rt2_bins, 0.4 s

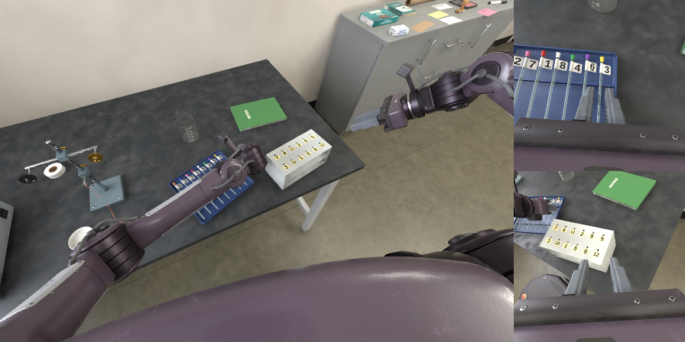R 495 -415 200, 43 56 -70, 70 -70 -14, 30. L 575 -26 28, 57 32 -75, 49 -87 0, 16. Camera 124 -21 635, 54 -14 -83, -25 -97 0

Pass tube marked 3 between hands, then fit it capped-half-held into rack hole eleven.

0 128 128 128 128 128 128 185 129 128 123 128 128 128 255
